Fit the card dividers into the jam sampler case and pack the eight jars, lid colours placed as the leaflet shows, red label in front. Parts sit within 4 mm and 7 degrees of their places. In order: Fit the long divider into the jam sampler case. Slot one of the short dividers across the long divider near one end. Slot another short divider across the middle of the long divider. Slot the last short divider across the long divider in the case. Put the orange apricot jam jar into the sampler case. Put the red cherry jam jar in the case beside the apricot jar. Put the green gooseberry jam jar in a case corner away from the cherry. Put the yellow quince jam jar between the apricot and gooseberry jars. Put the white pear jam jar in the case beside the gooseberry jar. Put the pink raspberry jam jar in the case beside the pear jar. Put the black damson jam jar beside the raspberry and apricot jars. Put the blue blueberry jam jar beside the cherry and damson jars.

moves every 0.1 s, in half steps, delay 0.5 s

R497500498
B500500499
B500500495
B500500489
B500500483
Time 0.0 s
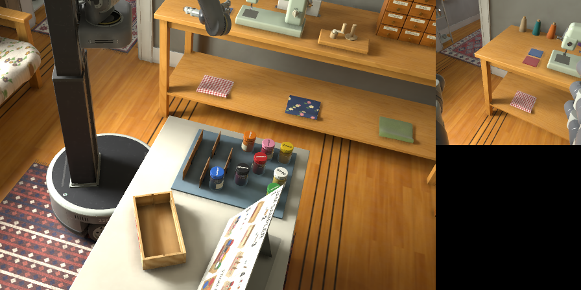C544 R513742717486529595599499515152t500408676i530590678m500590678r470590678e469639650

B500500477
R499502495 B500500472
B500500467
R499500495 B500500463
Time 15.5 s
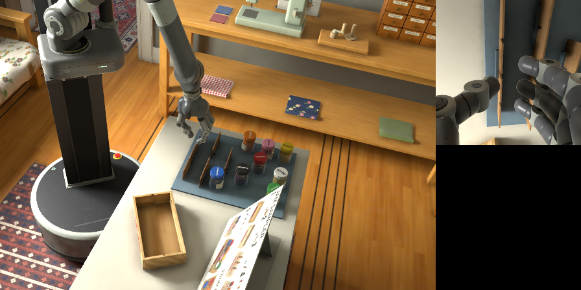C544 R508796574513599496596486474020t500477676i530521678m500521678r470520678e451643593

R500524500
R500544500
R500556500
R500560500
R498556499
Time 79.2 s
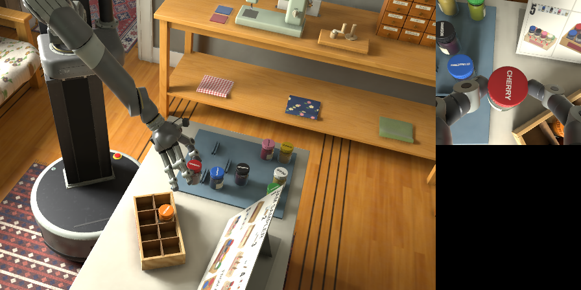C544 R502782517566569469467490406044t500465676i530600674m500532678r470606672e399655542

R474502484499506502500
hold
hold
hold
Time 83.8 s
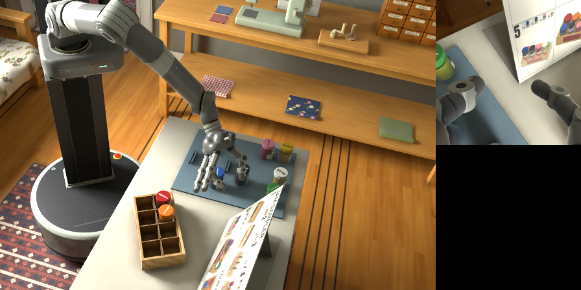C544 R547791516538566436416497446058t500459676i530625657m500539678r470625657e453677556

R558514509499512497500
R535518505498506499500
R513512501
R502504497499500497500
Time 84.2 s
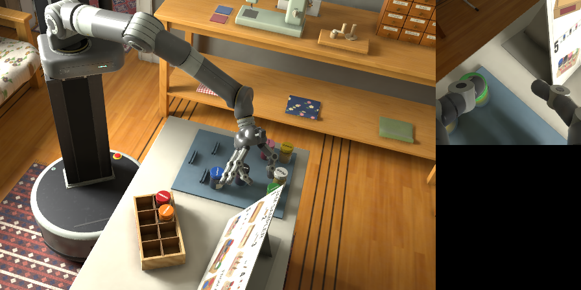C544 R569789520527566430407498462058t500459676i530625657m500539678r470625657e469693569

hold
hold
R500502500
R500504500
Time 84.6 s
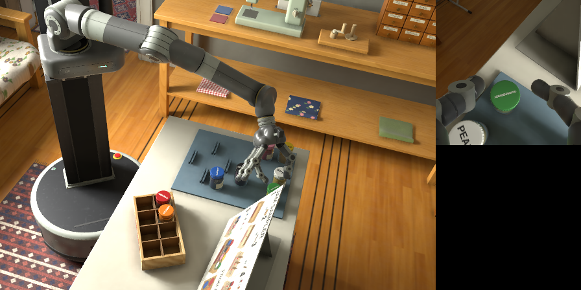C544 R580792523522566428405499470058t500459676i530625657m500539678r470625657e475705576

R498518499
R498536499
R500548500
R500550500
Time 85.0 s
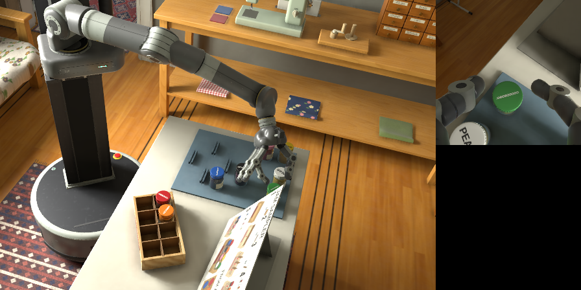C544 R580792522523566428405500470058t500459676i530625657m500539678r470625657e475705576

R499544502
R499536502498500499500
R500520500
hold
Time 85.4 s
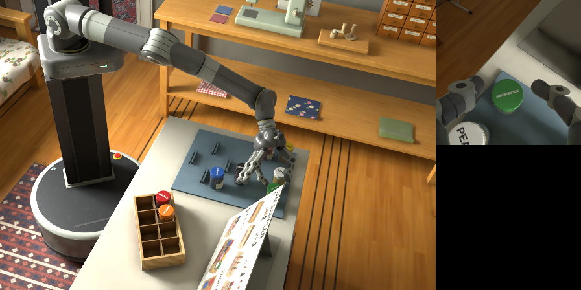C544 R580797522523566428405500470058t500459676i530625657m500539678r470625657e476710577

R498502499
hold
Rt500504500m500496500
Rt500505500m500495500
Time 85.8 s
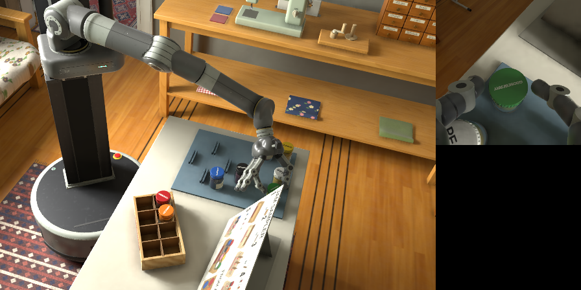C544 R580805522523566428405500470058t500459676i530625657m500539678r470625657e477716579

Rm500495500
Rt500505500m500495500
Rt500505500m500495500
Rt500500501m500499500
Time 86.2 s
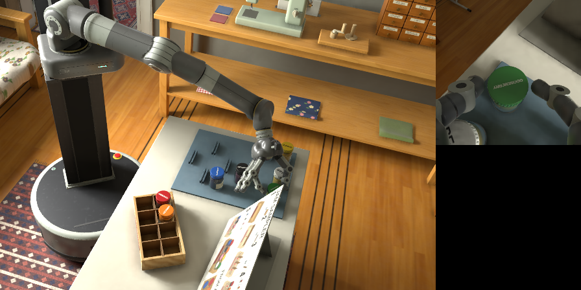C544 R580806522523565428405500470058t500459676i530625657m500539678r470625657e477716579

Rt500505499i500498502m500492498r500498502
Rt500510497i500494505m500483495r500494505
R500498500t500515496i500493506m500477493r500493506
R500480500i500493506r500493506
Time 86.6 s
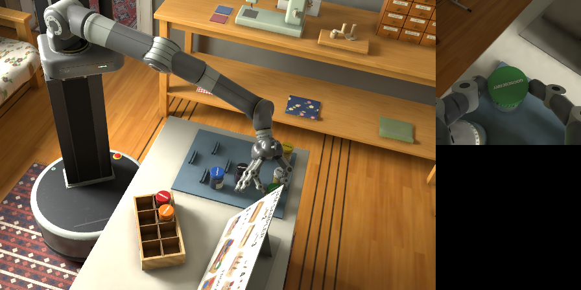C544 R580805522523565428405500470047t500463676i530625657m500534678r470625657e477716579

R500456500t500515496i500492506m500477493r500492506
R499430497i500492506r500492506
R497412501500498500500i500492506r500492506
R487404499500496500500i500492505r500492505
R472406492500494500500e465406462
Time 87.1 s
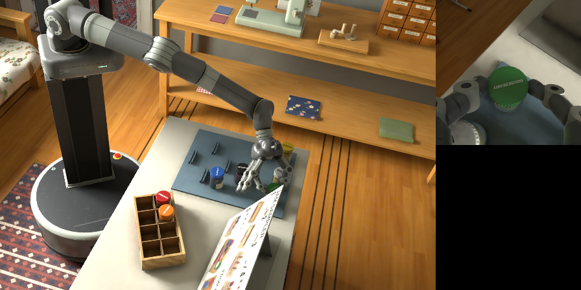C544 R580804522523565428405500470044t500464676i530618662m500532678r470619662e476714579

R451428484502490501500i500498501r500497502
R434454478502484501500i500496502r500496502
R420468470500480500500i500495503
R410474464500478500500r500498501
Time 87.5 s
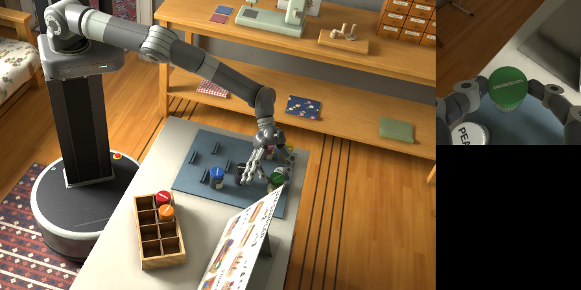C544 R579786522524565428405500468044t500465676i530609670m500532678r470609669e473698574

R406482459502478501500i500496502r500497501e405426449
R407488453502476501500e402440449
R408494446502474501500e402450457
R410500445502476501500i500498500r500496502e403462459
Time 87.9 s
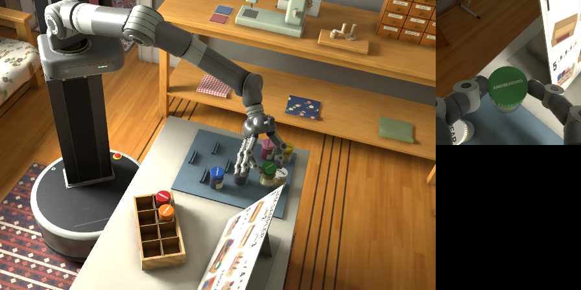C544 R566774517533565431410500457044t500465676i530603673m500532678r470603673e459677563

R411506443502476501500i500498501r500495502e403476459
R415510439500474500500i500497501
R418512436500476500500
R419516434502476501500
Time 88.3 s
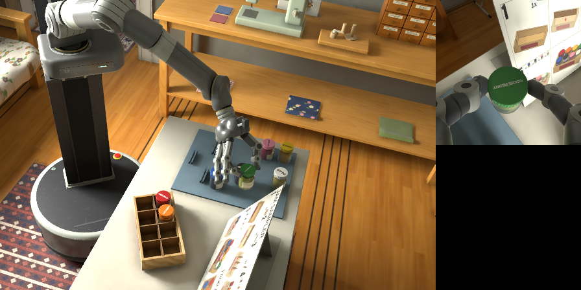C544 R546770507545565438419500441044t500465676i530599675m500532678r470600674e438664552

R421520433503476499500
R423520430501476498500
R422524429500476500500
R424526428500476500500
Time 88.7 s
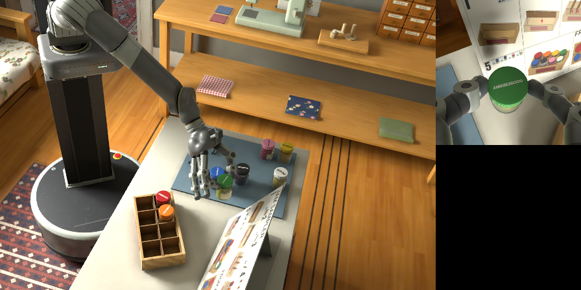C544 R527772493555565447431499428044t500465676i530596676m500532678r470595676e418661543

R428526430501476498500
R430524431501478498500
R439522442501482498500
R456516457499486497500
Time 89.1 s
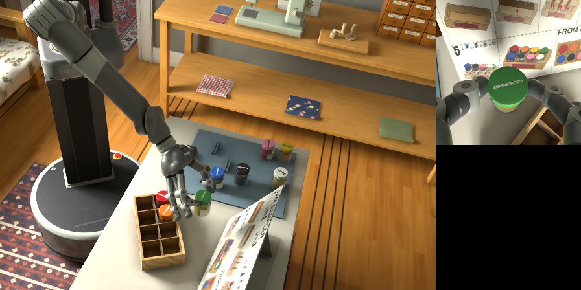C544 R511776478563566459446499416044t500465676i530595676m500532678r470595676e398667535

R473510474498492499500
R488504488500498500500
hold
hold
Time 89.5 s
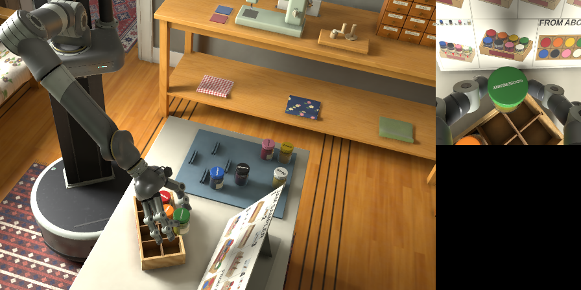C544 R496781464569566470460500408044t500465676i530595676m500532678r470595676e383677530

R499506502
R499524502
R501542503
R501550503
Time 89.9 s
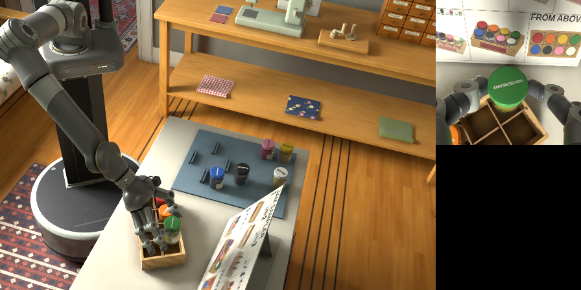C544 R493782460570565472464500407044t500465676i530595676m500532678r470595676e381680529

R500550500
R498554499
R499560502
R499558502
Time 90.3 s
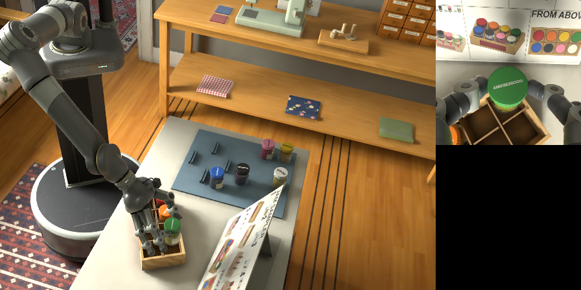C544 R493787461570566472463500407044t500465676i530595676m500532678r470595676e380684527

R498546499
R500526500
hold
R499500502
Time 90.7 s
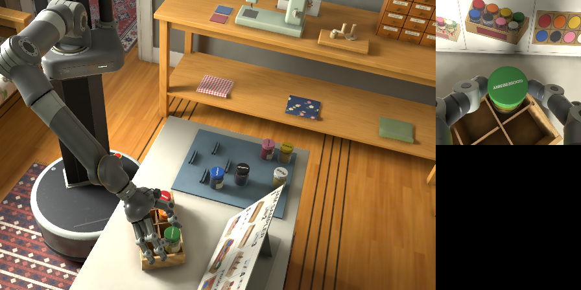C544 R493800461570565472464500407044t500465676i530595676m500532678r470595676e380695525

hold
hold
hold
Rt500508498m500489497
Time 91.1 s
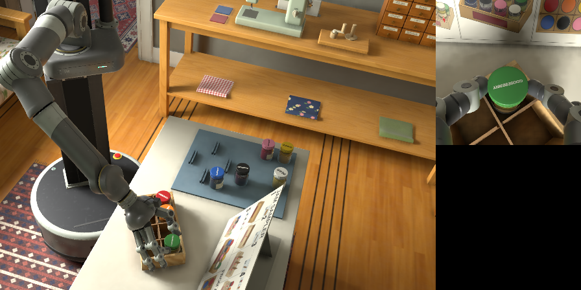C544 R493806460570565472463500407044t500465676i530595676m500532678r470595676e380701524

Rt500499500m500499500
Rt500498500m500501500
Rt500497500m500502500
Rt500497500m500503500
R500502500t500495500i500508496m500506500r500509496
Rt500497500i500517491m500505500r500517491
Ri500517490r500517490
Ri500516489r500516489
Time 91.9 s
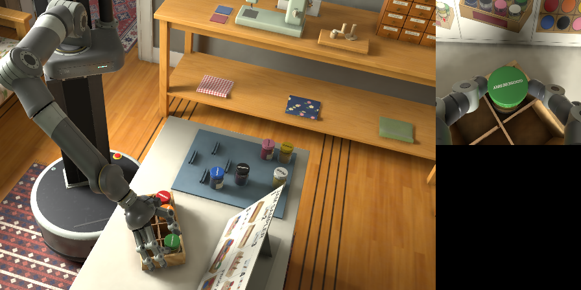C544 R493806461570565472463500407049t500462676i530595676m500534678r470595676e380701524

Ri500514490r500514489
R500488500i500511492r500511492
R502464501r500507495
R514448516i500502498r500503497
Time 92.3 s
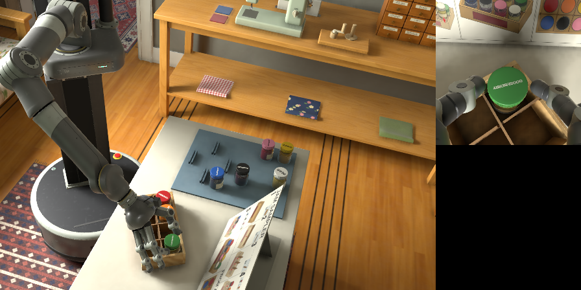C544 R493806461570565472463500407057t500459676i530609669m500539678r470609669e380701524

R538448542499502502500i500501499
R557460560i500503497r500501499
R567476571499504502500r500503497
R571484576r500503497
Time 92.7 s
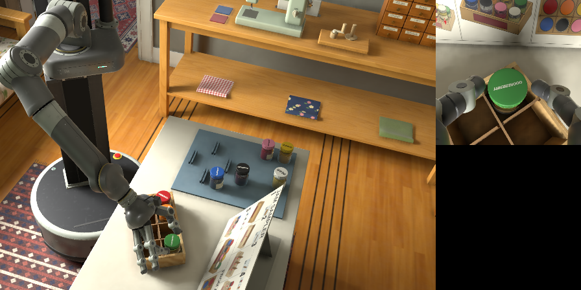C544 R493802461570565472463500407057t500459676i530624658m500539678r470624658e380697524

R571484579497504501500r500505496
R571484579r500503497
R571486579499502502500
R572488577499504502500r500504496
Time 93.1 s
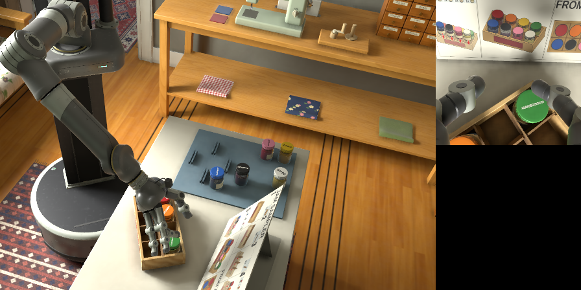C544 R504793473569566470461499408057t500459676i530622659m500539678r470621660e387686527

R572490577497504501500r500503497e568478518
R571492579497504501500e567482520
R572492577499504502500e573486523
R571494579499502502500r500503497e576484530
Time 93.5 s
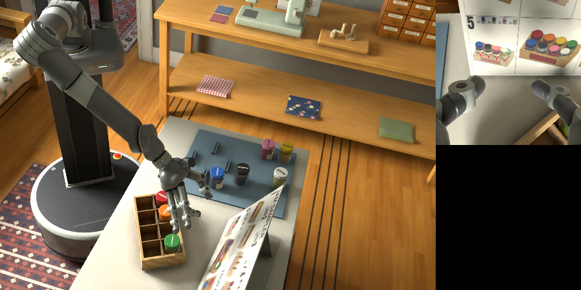C544 R519789491568566468459497409057t500459676i530622659m500539678r470621661e399679529

R571494579497502501500e578486534
R571496579497504501500r500503497e579490536
R571498579496504502500r500503497e579496539
R571502579496504502500r500503497
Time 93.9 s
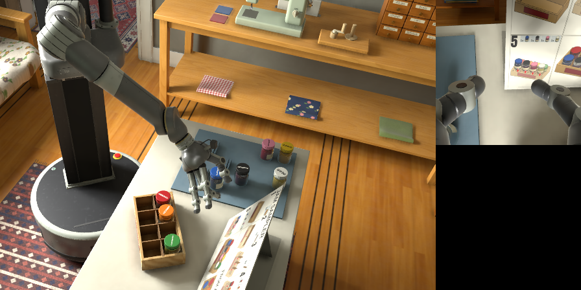C544 R535786508567566465456496410058t500459676i530622659m500539678r470619662e415677533

R571502579499504502500
R571502579499504502500
R572504577497504501500e571514548
R571506579497504501500e569522549
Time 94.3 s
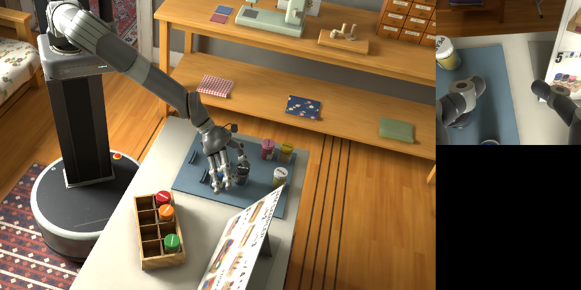C544 R551785526565566462454494411058t500459676i530622659m500539678r470617663e432676541

R571506579497504501500r500506495e568524553
R571508579497504501500
R571510579
R570510578497502501500r500505496
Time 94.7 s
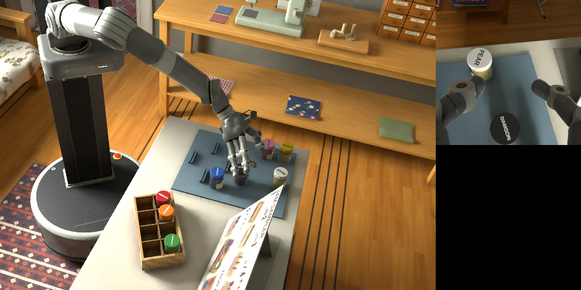C544 R567785543563566459452492413058t500459676i530622659m500539678r470616665e449678552

R568510577497504501500r500505496
R558514566r500505496e547542557
R542524547498502499500r500504496
R521522522
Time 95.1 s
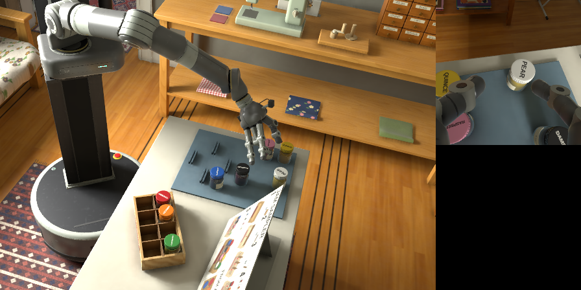C544 R583787561562566456449491414058t500459676i530622659m500539678r470618663e464685565

R508510510r500503497
Rr500505496
R498502499
Rr500503497
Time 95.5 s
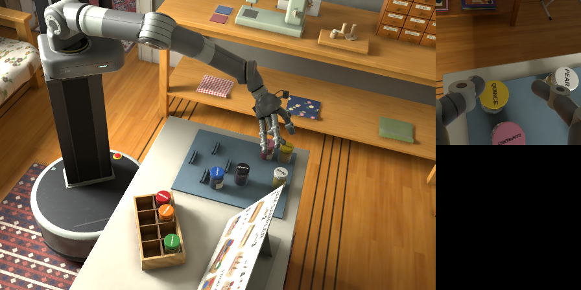C544 R595791576560565454447489416058t500459676i530622659m500539678r470622659e474694578

hold
R500504500
R500518500
R500534500
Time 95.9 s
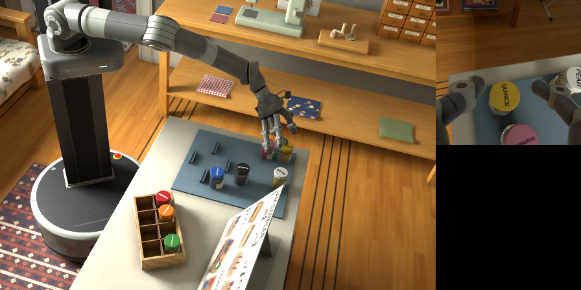C544 R596792577560565454447489416058t500459676i530622659m500539678r470624657e475696579

R498546499
R499548497
R498542499
R498534499502500501500
R497520501
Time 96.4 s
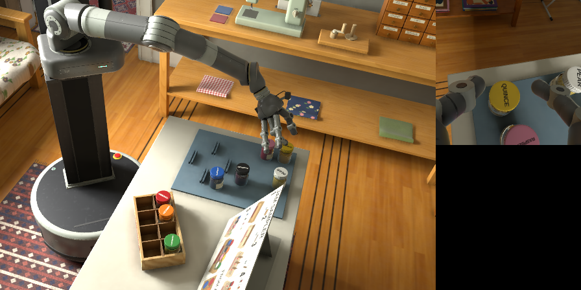C544 R596794577560565454447489416058t500459676i530622659m500539678r470625656e476698580

R500506500
hold
hold
Rt500504500i500502498m500496500
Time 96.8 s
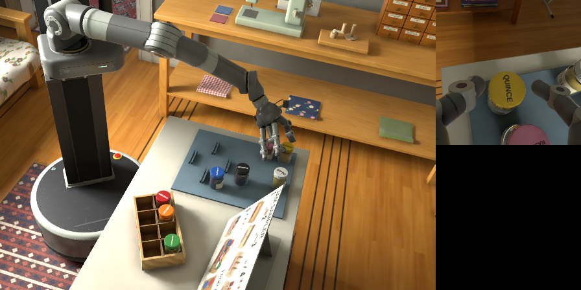C544 R596804576560565454447489416058t500459676i530622659m500539678r470625656e477704581

Rt500505500m500495500
Rm500495500
Rt500505500i500503497m500495500
Rt500505500m500495500
Rt500501500m500499500
Rt500505499i500502498m500492498r500497503
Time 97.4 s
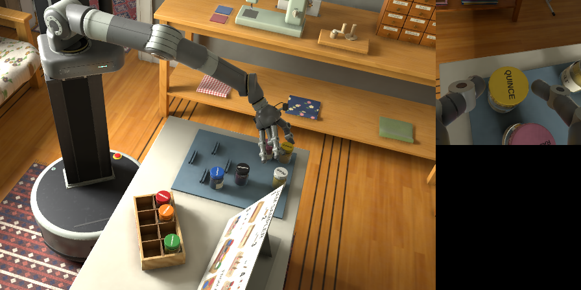C544 R596805576560566454447490416055t500460676i530622660m500538678r470625656e477705581

Rt500510497i500499501m500483495r500493506
R498498499t500515496i500495504m500477493r500493506
R500478500i500493506r500492506
R500452500t500515496i500492506m500478494r500492506
R498424499i500493505r500492506e486448484
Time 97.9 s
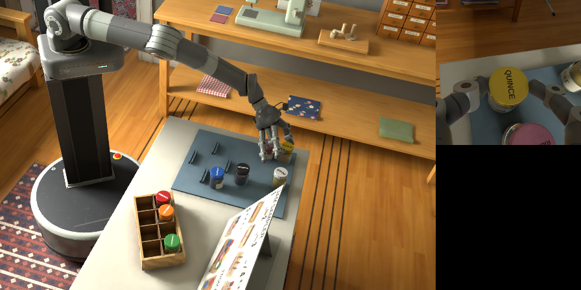C544 R596805576560566454447489416047t500464676i530621661m500534678r470625657e477705581

R495408497500502500500r500492505
R478408479500508500500i500499501r500492505
R459424463500514500500r500492505
R438458444500522500500r500492505
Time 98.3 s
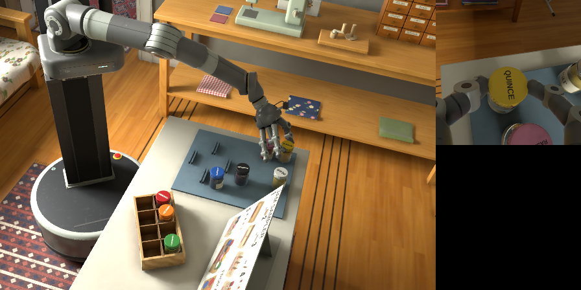C544 R596800576560566454447489416044t500465676i530613667m500532678r470615664e477701580

R427488432500526500500r500492504
R423502427499528502500e473474472
R423504427499528502500
R420506428500528500500r500496502
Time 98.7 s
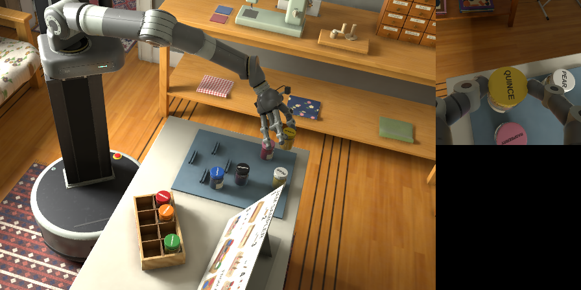C544 R591781572558565451443490419044t500465676i530608671m500532678r470606671e471686576

R420504428500528500500
R420504428499530502500
R421504426499530502500e475482480
R423504427502528501500
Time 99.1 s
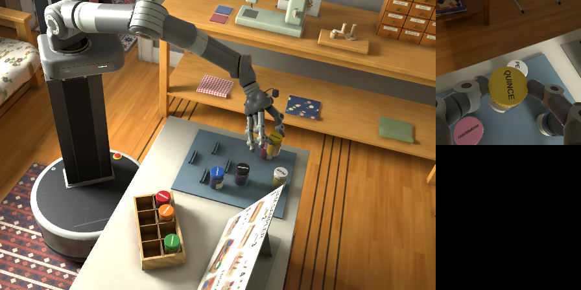C544 R575779556547565441428490431044t500465676i530608670m500532678r470598675e465679570

R421504426500528500500
R423504427499530502500
R423504430499530502500e476490481
R423504427499528502500
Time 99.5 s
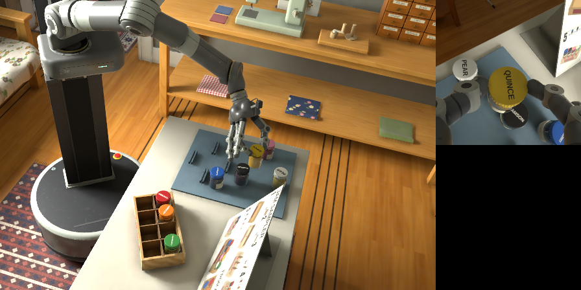C544 R557780540534565432415490448044t500465676i530608670m500532678r470595677e459674565

R421504426499528502500
R423504427500528500500
R423504430500528500500e471494478
R423502427500528500500e471498475
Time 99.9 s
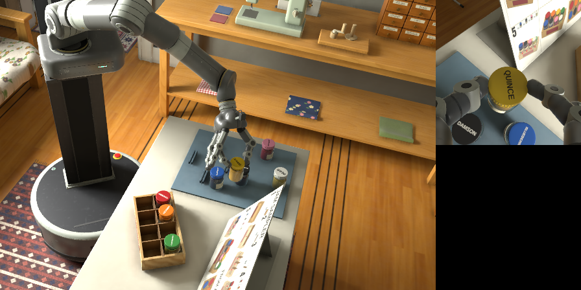C544 R540781523518565427406490468044t500465676i530608670m500532678r470595677e454671561

R421502426500528500500
R423502427499528502500
R426504429499526502500
R424504428500526500500e472504476
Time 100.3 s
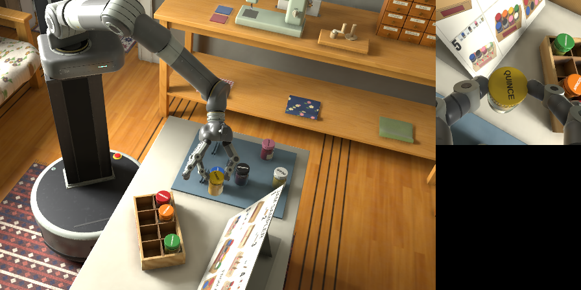C544 R523781507503565424401490488044t500465676i530608670m500532678r470595677e448670556

R428502433500526500500e472508476
R442502446499522502500
R460502462499514502500
R480502483500506500500
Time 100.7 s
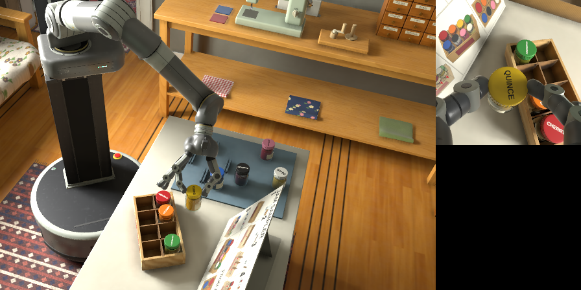C544 R505782490486565425401490509044t500465676i530608670m500532678r470595677e443670551

R493500496500502500500
hold
hold
R500524500
